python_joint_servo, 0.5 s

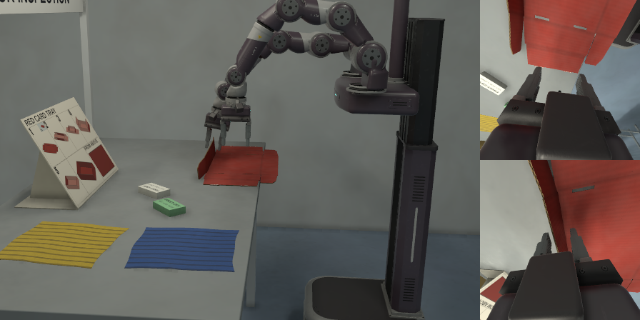R joints -14 85 -12 67 -5 30 106, 609 -60 53, 18 0 -98, -98 -4 -18, 40. L joints 5 39 30 81 0 30 -92, 488 225 139, 0 0 -100, -100 -6 0, 70. Torso joints 787. Base. Camera 266 2083 580, 11 -96 -26, -99 -11 1
right.servo_j([-0.248, 1.476, -0.201, 1.162, -0.082, 0.525, 1.844])
right.gripper.move(0.040)
left.servo_j([0.085, 0.674, 0.518, 1.420, 0.005, 0.526, -1.604])
left.gripper.move(0.070)
torso.move(0.787)
base.move(0.000, 0.000, 0.000)

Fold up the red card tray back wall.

right.servo_j([-0.242, 1.355, -0.196, 1.265, -0.082, 0.532, 1.759])
right.gripper.move(0.050)
left.servo_j([0.085, 0.673, 0.518, 1.421, 0.005, 0.525, -1.604])
